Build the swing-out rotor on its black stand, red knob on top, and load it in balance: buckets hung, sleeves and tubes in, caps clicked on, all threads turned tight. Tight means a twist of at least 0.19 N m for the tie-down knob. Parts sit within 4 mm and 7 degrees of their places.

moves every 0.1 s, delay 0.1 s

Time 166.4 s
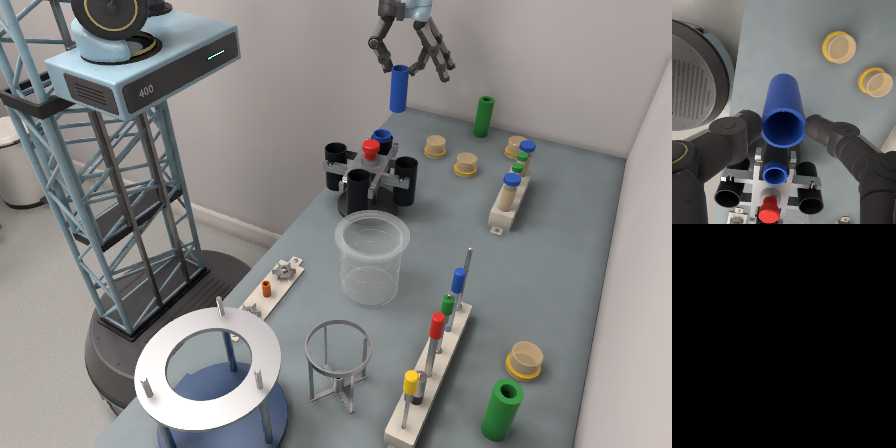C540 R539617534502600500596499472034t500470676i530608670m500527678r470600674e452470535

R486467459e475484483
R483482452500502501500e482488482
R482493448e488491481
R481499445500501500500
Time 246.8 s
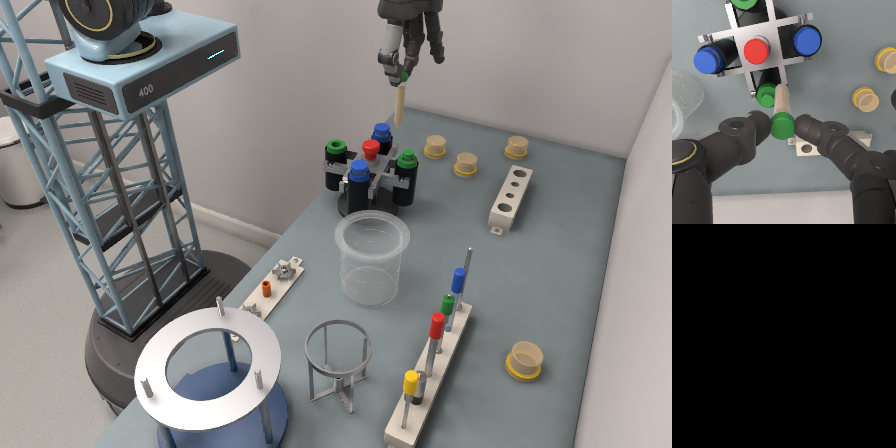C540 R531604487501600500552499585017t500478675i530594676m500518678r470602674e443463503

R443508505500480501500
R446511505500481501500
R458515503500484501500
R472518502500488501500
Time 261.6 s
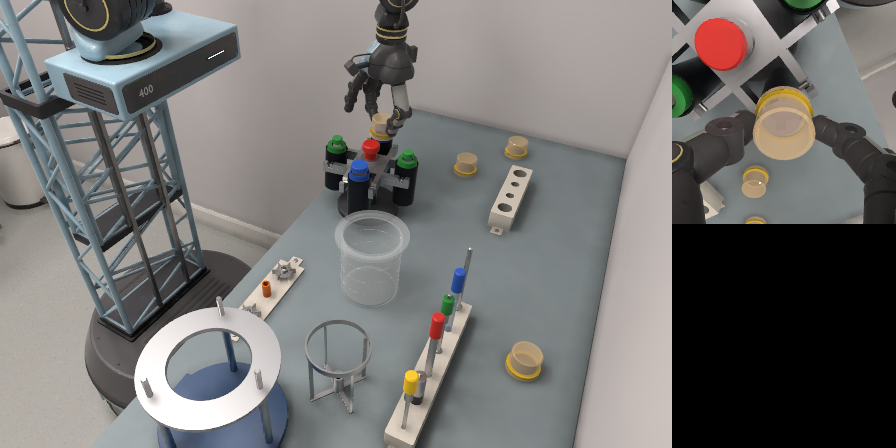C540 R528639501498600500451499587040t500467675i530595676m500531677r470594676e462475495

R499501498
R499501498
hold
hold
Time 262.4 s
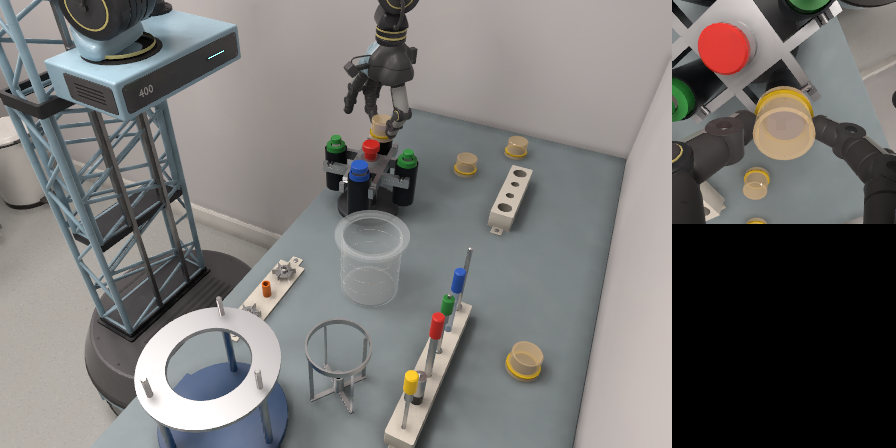C540 R528639501498600500451499587040t500467675i530595676m500531677r470594676e462475495

R500502501
R500503501
R500505500
R501505500
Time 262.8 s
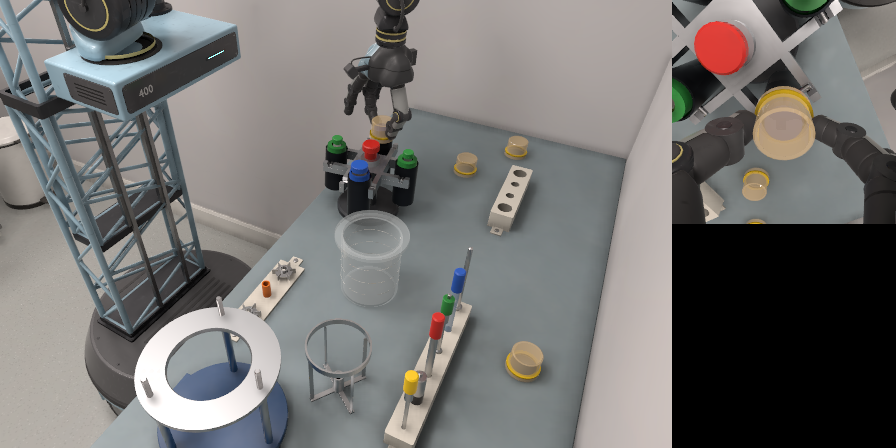C540 R528640501498600500451499587040t500467675i530594676m500531677r470594676e463476495

hold
hold
hold
hold
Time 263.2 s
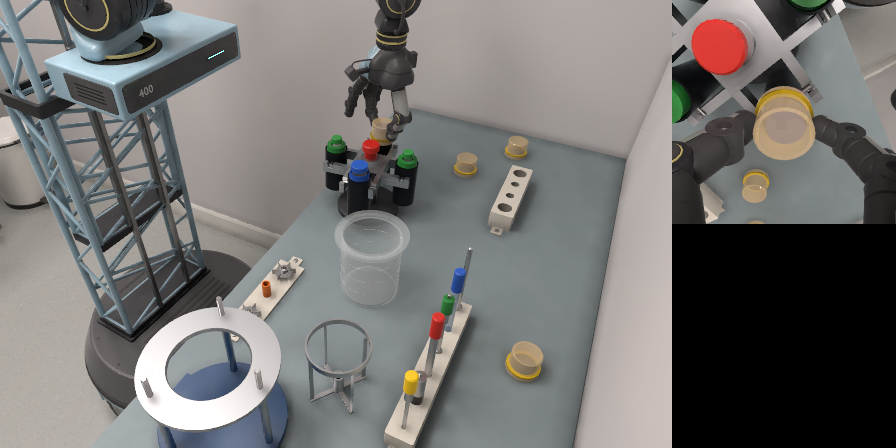C540 R528641501498600500451499587040t500467675i530594676m500531677r470594676e464476495

hold
hold
hold
hold
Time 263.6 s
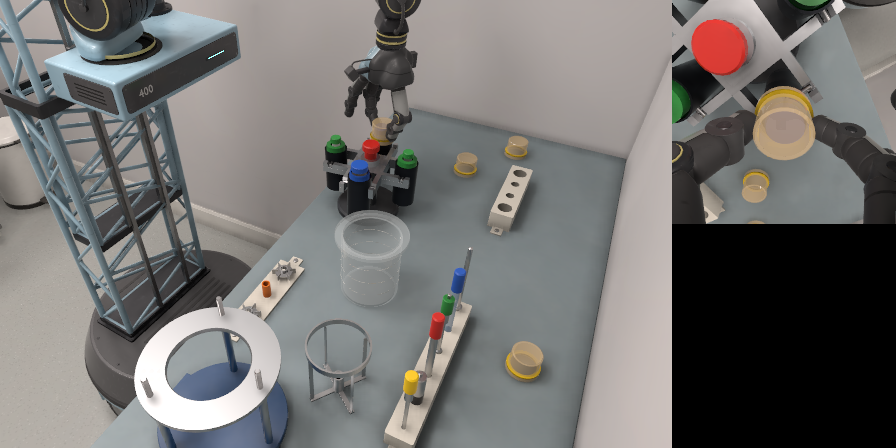C540 R528641501498600500451499587040t500467675i530594676m500531677r470594676e464476495

hold
hold
hold
hold
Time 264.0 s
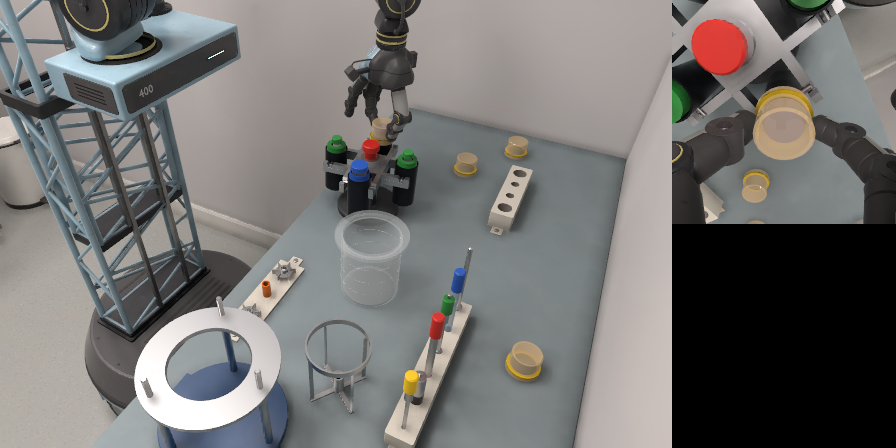C540 R528641501498600500451499587040t500467675i530594676m500531677r470594676e464476495

hold
hold
R500502500
R500504500
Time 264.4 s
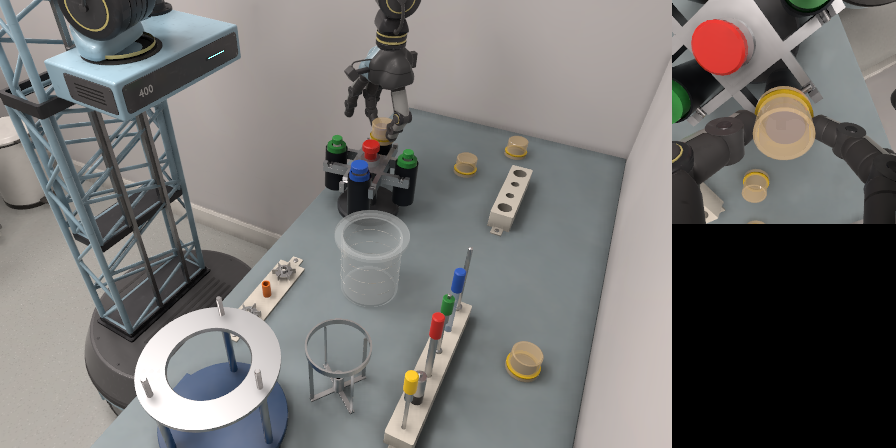C540 R528641501498600500451499587040t500467675i530594676m500531677r470594676e464476495

R500507500
R499508500
R499511500
R499514500
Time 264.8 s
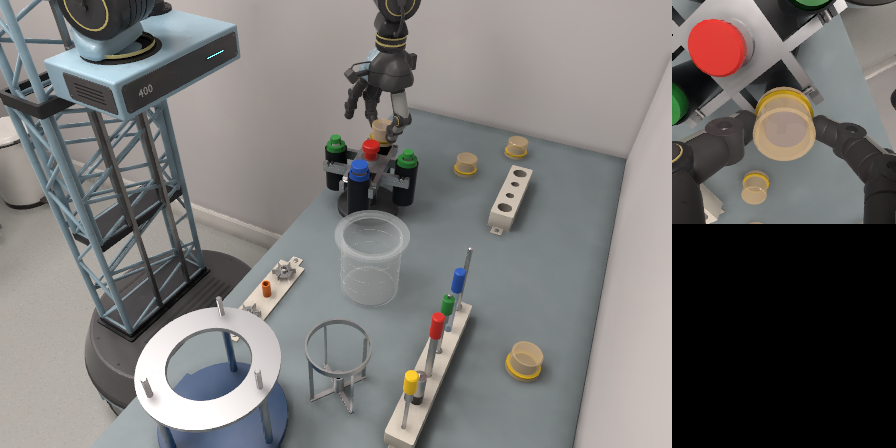C540 R528643501498600500451499587040t500467675i530594676m500531677r470594676e465477495

R500514500
R500516500
hold
R499514500
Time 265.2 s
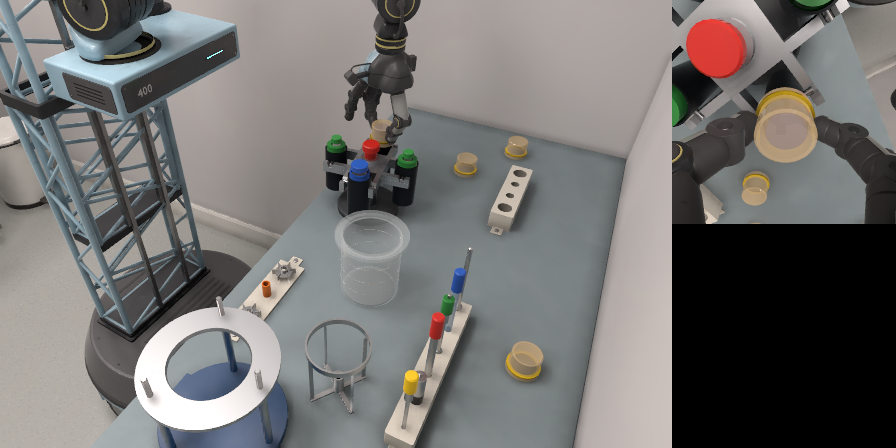C540 R528643501499600500451500587040t500469674i530594676m500532676r470594676e466478495

R499508500
R499501500
R499494500
R500488500
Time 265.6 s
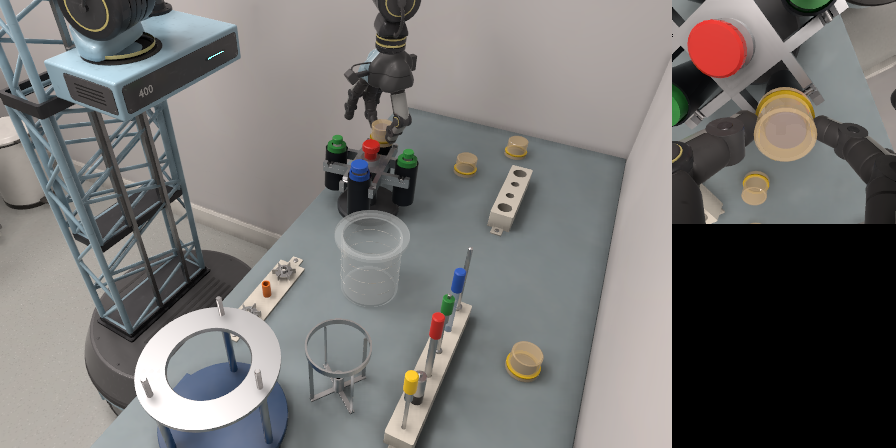C540 R528643501498600500451499587040t500468675i530594676m500532677r470594676e465477495

R500489500
hold
hold
hold
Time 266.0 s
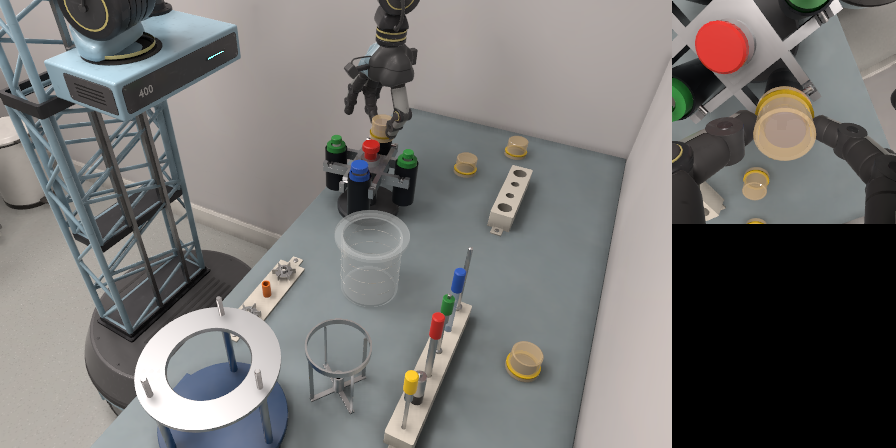C540 R528640501498600500451499587040t500468675i530594676m500531677r470594676e463476495

Rt500530489m500454480
hold
hold
hold
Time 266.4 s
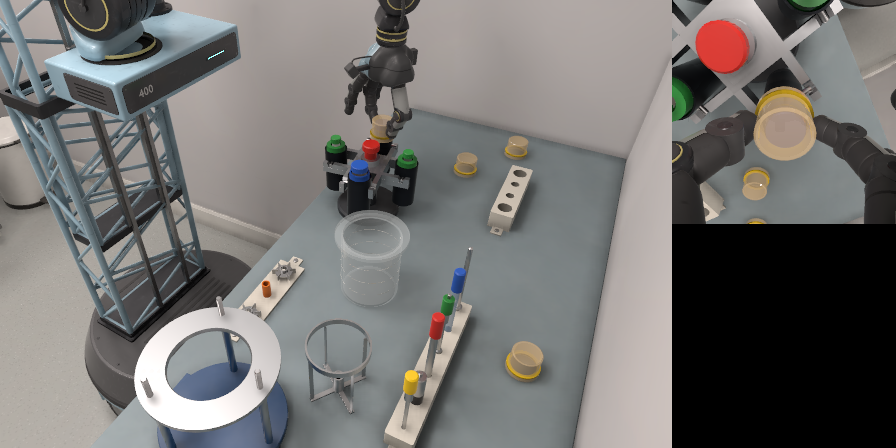C540 R528640501498600500451499587040t500468675i530594676m500531677r470594676e463476495

hold
hold
hold
hold
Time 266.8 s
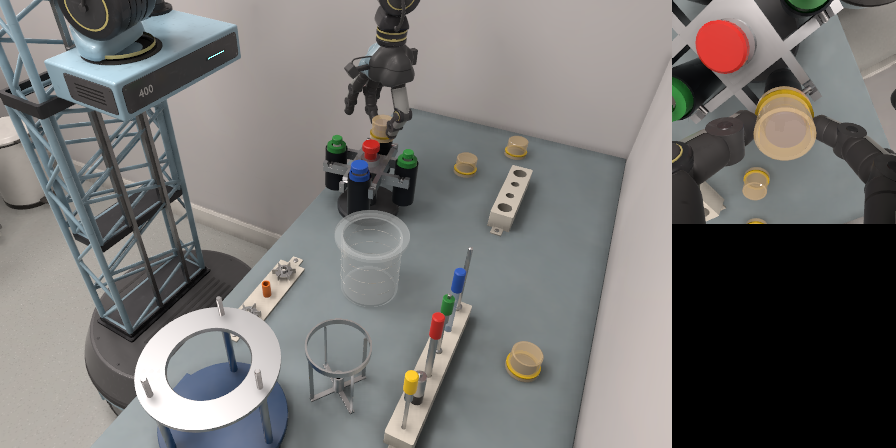C540 R528640501498600500451499587040t500468675i530594676m500531677r470594676e463476495

hold
hold
hold
R499504501
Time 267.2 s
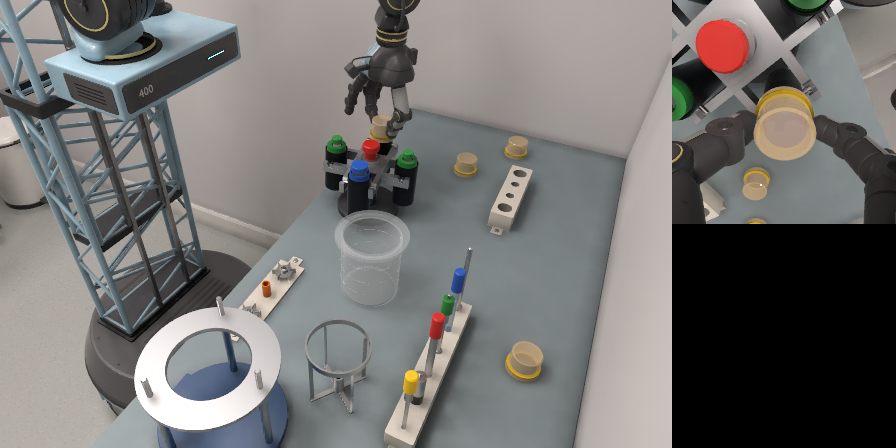C540 R528640501498600500451499587040t500468675i530594676m500531677r470594676e463476495

R499509501500500501500
R499508501
hold
R499498500
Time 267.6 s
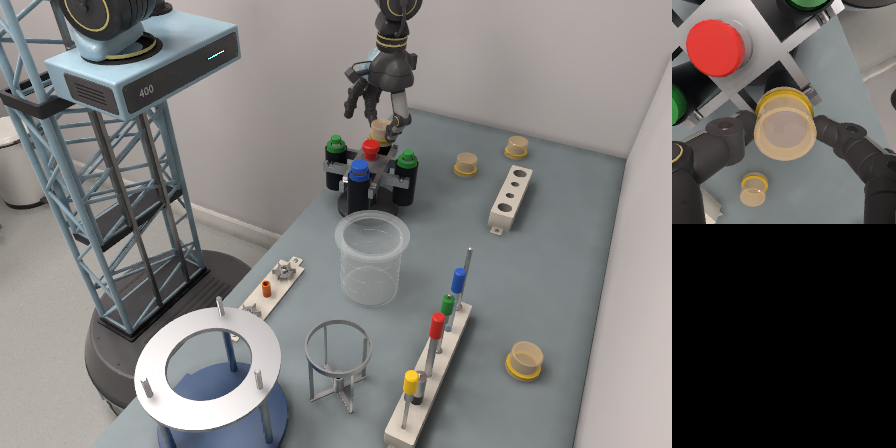C540 R528642501497600500451499587040t500468675i530594676m500531677r470594676e465477495

hold
R500499500
hold
hold
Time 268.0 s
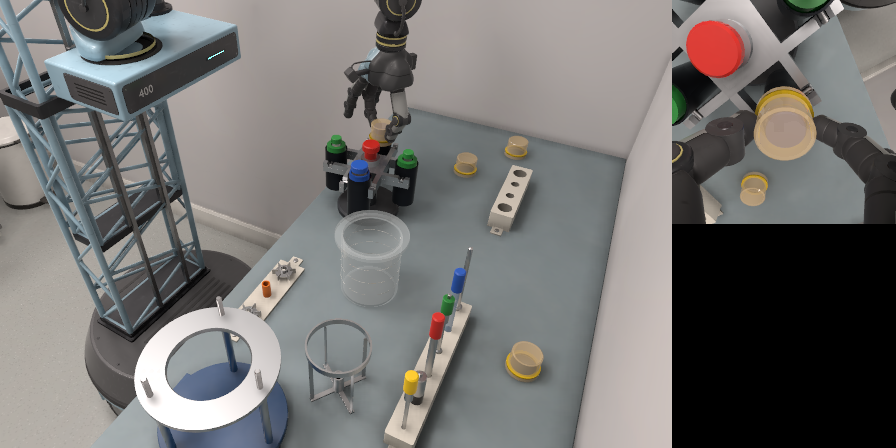C540 R528642501497600500451499587040t500468675i530594676m500531677r470594676e465477495

hold
hold
hold
Rt500527490m500457481
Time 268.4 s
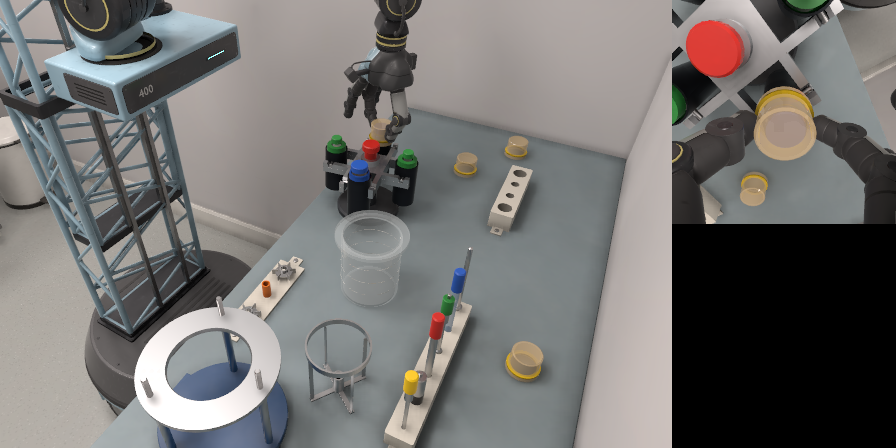C540 R528642501497600500451499587040t500468675i530594676m500531677r470594676e465477495

R500500500t500513497m500479494
Rt500499500m500500501
Rm500501500
Rt500499500
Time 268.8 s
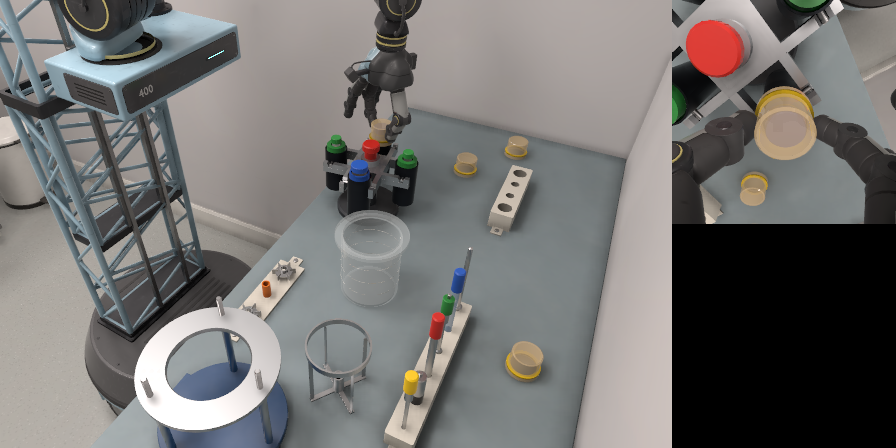C540 R528642501497600500451499587043t500467675i530594676m500533678r470594676e465477495

R500498500m500500499
R500487500t500498500i500502499m500501500r500502499
R502476501t500494500i500507497m500505500r500507497
R514475504500504500500t500490500i500518490m500508500r500518490
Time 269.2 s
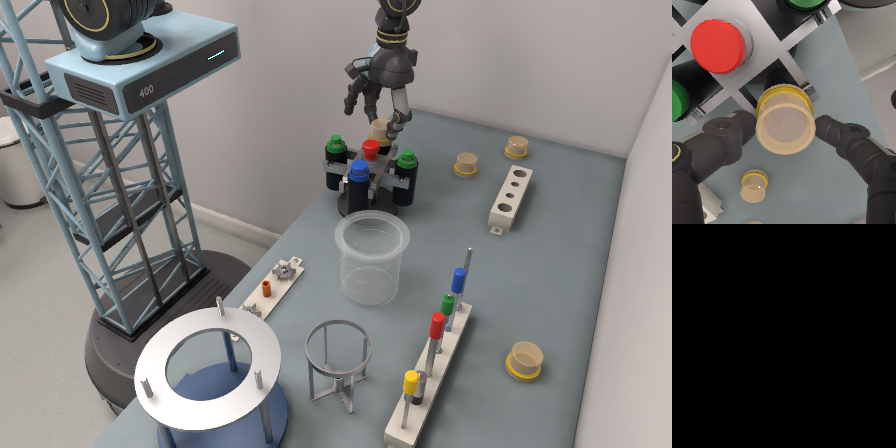C540 R528639501497600500451499587047t500465675i530595676m500535678r470595676e464476495

R528483509500507500500i500520489r500520489
R541500513500509500500t500495501i500519488m500504500r500519487e521513511
R546513514500509499500i500514490m500501500r500514490
R546520514500509499500i500509493r500509493
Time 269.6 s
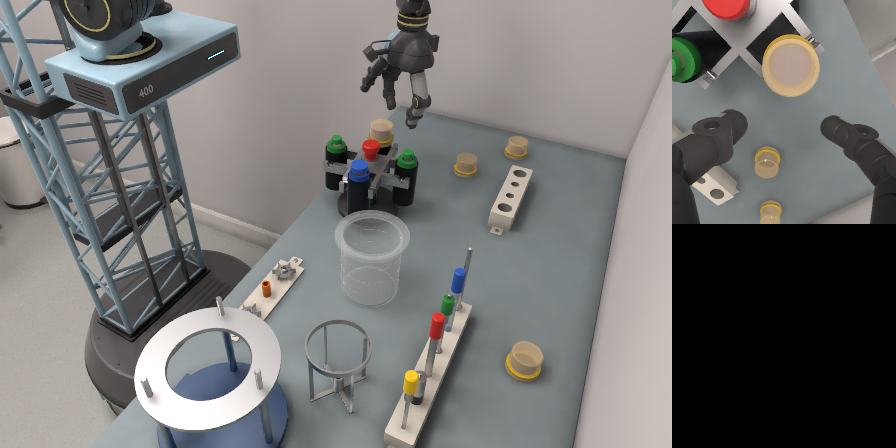C540 R540634505497600500460499591062t500457676i530617664m500542678r470617663e464476497

R546523514500510499500i500506495r500506495
R545524514500510499500
R545525515500510499500
R545526514500509498500
